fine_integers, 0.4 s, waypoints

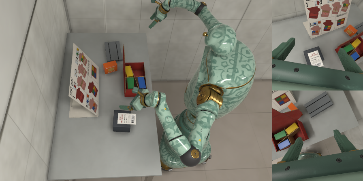R 493 -310 1213, 49 10 -87, 17 -99 -1, 78. L 443 326 1219, 74 -19 -65, -25 -97 0, 109. Base. Camera 246 1013 2352, 13 -55 -83, -95 -30 5
49288,-30975,121315,-29720,-2463,-7858,7838,44327,32579,121942,27387,-3553,12623,10884,0,0,0

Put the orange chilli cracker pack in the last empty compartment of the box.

49349,-31006,121278,-29719,-2461,-7847,7838,44376,32599,121895,27393,-3555,12618,10884,1974,-6947,2119
